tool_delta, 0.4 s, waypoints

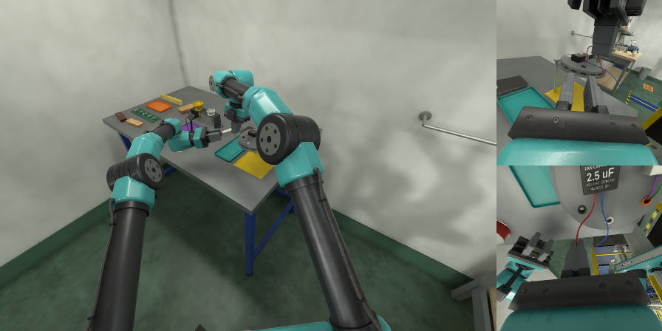R -52 442 717, -12 99 -8, 82 5 -57, 0. L -135 490 753, 99 -16 6, 6 -1 -100, 20. Camera 1508, 0 67 74, 100 0 0

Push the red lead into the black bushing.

R535508489503540488500
